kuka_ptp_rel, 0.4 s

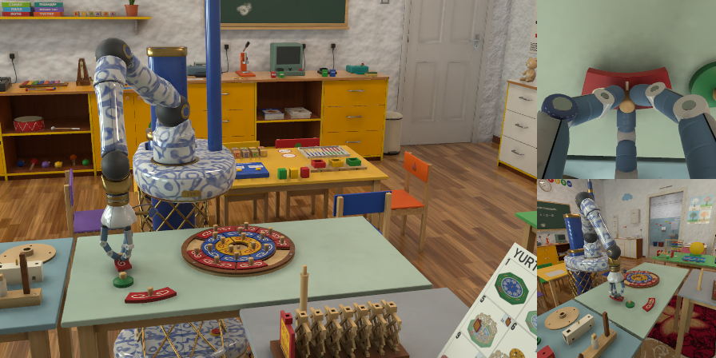R joints 41 49 22 107 -34 32 31, 454 -177 786, 0 0 -100, 89 -46 0, 8, tips 0 -11 146, 10 6 146, -12 6 146. Torso joints 532. Base. Camera 1974 -112 1480, -93 21 -31, 21 98 1

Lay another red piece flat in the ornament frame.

PTP_REL {A1 -4.62, A2 -9.07, A3 0.31, A4 9.56, A5 4.54, A6 -1.52, A7 9.24}
GRIP(0.0)
